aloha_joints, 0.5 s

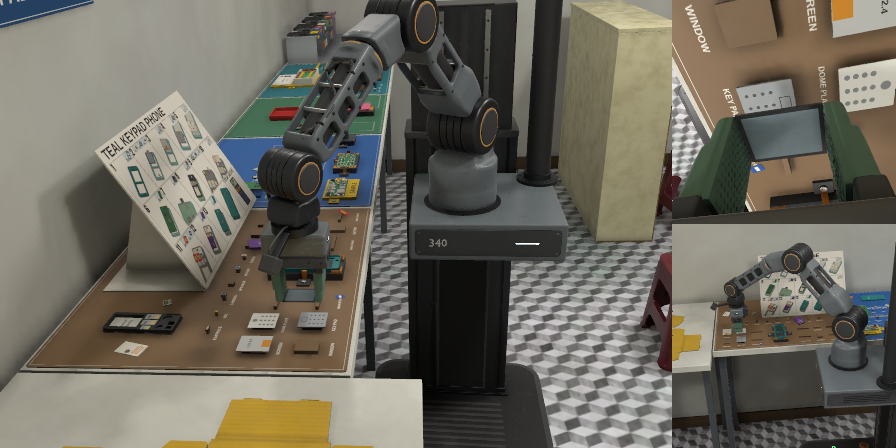R joints 30 37 89 0 54 -32, 504 -256 70, 1 -1 -100, 4 -100 1, 49. Torso joints 486. Base. Camera 1371 -40 580, -90 -16 -41, -15 99 -6
[0.522, 0.646, 1.553, -0.004, 0.935, -0.556, 0.53, 0.486, 0.000, 0.000, 0.000]

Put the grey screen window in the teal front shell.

[0.778, 0.416, 1.945, -0.004, 0.775, -0.811, 0.50, 0.486, 0.000, 0.000, -0.001]
